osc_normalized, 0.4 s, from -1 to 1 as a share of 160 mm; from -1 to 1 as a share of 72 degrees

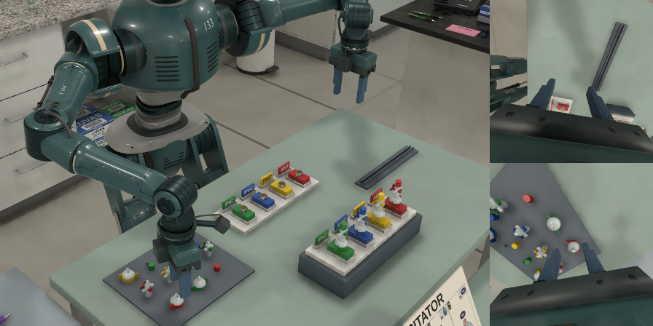R 566 -302 58, 0 0 -100, 98 -18 0, 42. L 340 344 187, 0 -1 -100, 98 19 0, 60. Base. Camera 1382 -754 946, -67 50 -55, 59 81 1

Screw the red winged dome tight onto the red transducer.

[0.003, -0.042, -0.057, 0.000, 0.001, 0.008, 0.24, 0.000, 0.000, 0.000, 0.000, 0.000, 0.000, -0.10, 0.000, 0.000, 0.000]
